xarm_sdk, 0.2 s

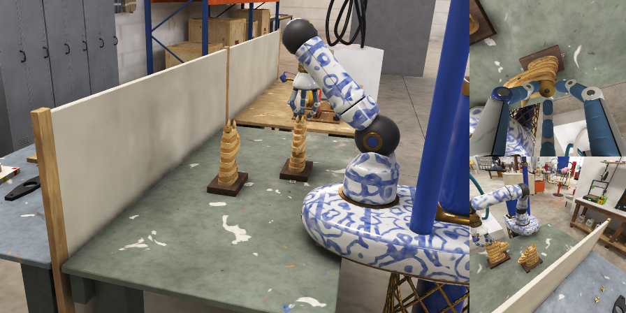R 306 -405 225, 0 1 -100, -76 -65 -1, 32, tips 0 -24 147, 21 12 146, -21 12 146. Base. Camera 113 1154 627, 26 -90 -35, -96 -28 3
arm.set_servo_cartesian([306.3, -405.1, 225.0, -179.7, 0.2, -49.1])
arm.set_gripper_position(189)
arm.move_thumb(0.0, -23.6, 146.8)
arm.move_index(20.8, 11.6, 146.4)
arm.move_middle(-20.7, 12.1, 146.1)
base.move(0.0, 0.0, 0.0)

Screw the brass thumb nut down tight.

arm.set_servo_cartesian([306.3, -405.2, 225.8, -179.6, 0.2, -20.1])
arm.move_index(20.8, 11.7, 146.3)
arm.move_middle(-20.8, 12.1, 146.1)
base.move(-0.1, 0.0, 0.0)
